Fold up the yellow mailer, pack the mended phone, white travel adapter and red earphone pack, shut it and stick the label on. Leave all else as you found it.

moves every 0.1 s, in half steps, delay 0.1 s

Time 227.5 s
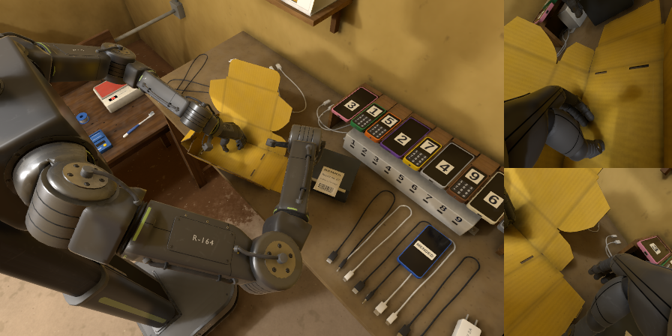C556 R516682376485599491532513594081t513489603i518589604m503590605r489590602l477588586e494629287 L467699401490599502406491467028t513482605i517442604m503441605r490439602l477437592e388635434

Li500496503
Li501495503m500496501
Li501493503
Li501492503m500496501
Li501491503m500496502
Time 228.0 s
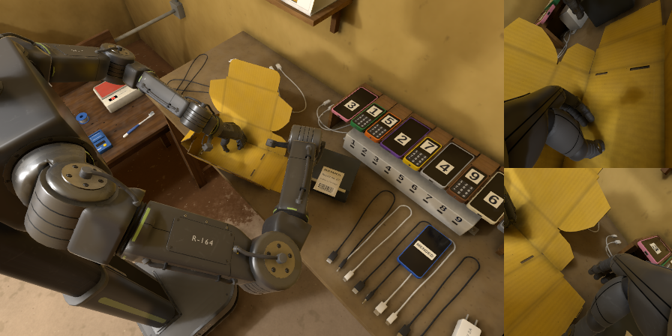C556 R516682376485599491532513594081t513489603i518589604m503590605r489590602l477588586e494629287 L467699401491600502406492467028t513482605i517443604m503440605r490439602l477437592e388635434

R497498500
R496496499 Li502490503
Li502489503
Li502488502
Lm500496501
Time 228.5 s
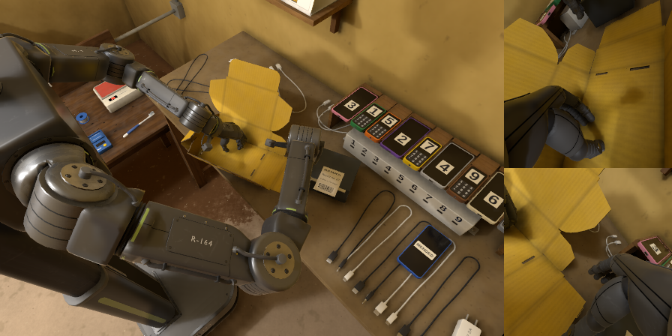C556 R515682376485599491532513594081t513489603i518589604m503590605r489590602l477588586e494629287 L467699401491600502406492467028t513482605i517443605m503440605r490439602l477437592e388635434

Li502487502
Li502486502
hold
R499506504500498500500 Li502485502m500497501
R496528515500492500500
R492550525500486500500 Li503484502
R491564529500484500500
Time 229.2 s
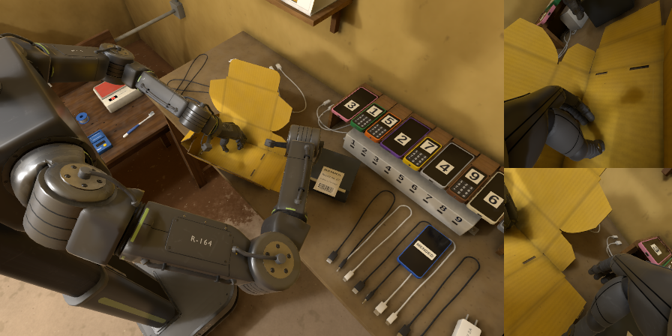C556 R515683376486599491531513594081t513489603i518589604m503590605r489590602l477588586e494629287 L467699401491600502406492467029t513482605i517442605m504439605r490439602l477437592e388635434

R491568526501484498500 Li503483502m500498501
R490564518
R489558507 Li503482502
R490548499e492510506
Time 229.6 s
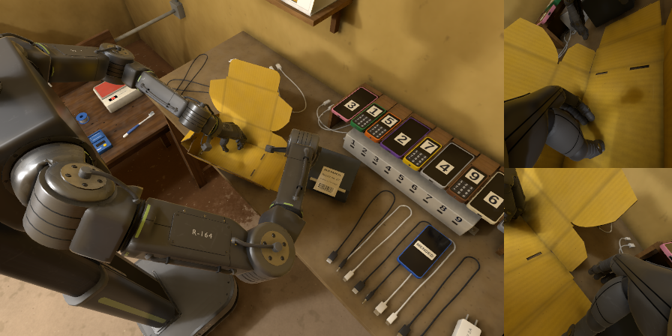C556 R514693380487599490523513596081t513489603i518589604m503590605r489590602l477588586e492633293 L467699401491600502406492467029t513482605i518442605m504438605r490439602l477437592e388635434

R492536494e496506499 L494524498i503481502m499499501
R495522488 L494516498
R488512480 L493510496499502507500i503481501
R479510469497508500500 L488510495499508507500i502481501
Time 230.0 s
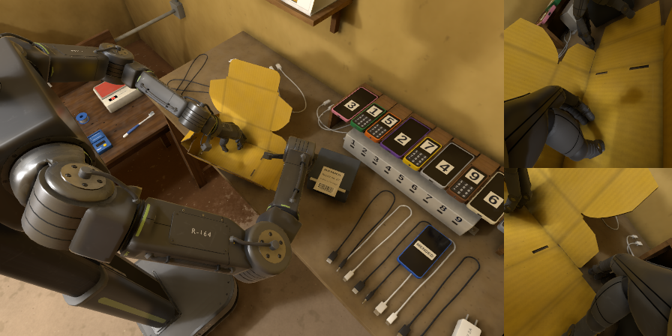C556 R512698380488599491523511597081t513489603i518589604m503592604r489590602l477588586e491635292 L466698400491600502406492467031t513482605i518440606m503437606r490439602l477437592e388635434

R468510460496514502500m501496501 L484510492500516506500i502482500m500501499
R460508454496520502500m501492502 L477510486500520506500m500502499
R456508450497522503500m501490503 L474512484499522504500i502486500e490490512
R454508449496522505500m501488503 L473512483499522504500i503490500
